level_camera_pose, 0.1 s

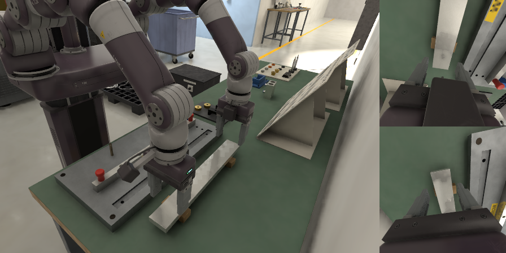R -26 398 333, 0 100 0, -82 0 58, 65. L 146 396 579, 0 100 1, -81 0 58, 66. Base. Camera 453, 3 54 84, 100 -5 0
R493599333500600500418500558065 L537599395500600501419500558066 B500500500

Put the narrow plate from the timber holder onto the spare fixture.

R493605333500600500418500558061 L537605394500600501418500558065
